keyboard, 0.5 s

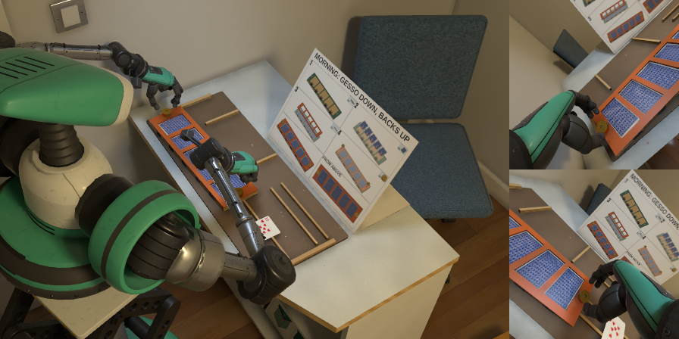R -31 1242 1069, 0 100 0, 74 0 68, 36, tips 14 21 124, 24 72 125, 7 72 125, -10 41 66, -21 39 60. L -248 1242 1371, 0 100 -1, -93 0 -37, 36, tips 15 -21 124, 24 -72 125, 6 -72 125, -10 -40 66, -21 -39 59. Base. Camera 2099, 1 74 67, 100 -1 0

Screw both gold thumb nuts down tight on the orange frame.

R> d1 f27 s2 i1 x18 thumb 2 9 -1 index -1 -5 0 middle 0 -5 -1 L> a2 f25 w5 e1 x11 thumb 0 -6 -1 index -1 4 -1 middle 0 4 -1
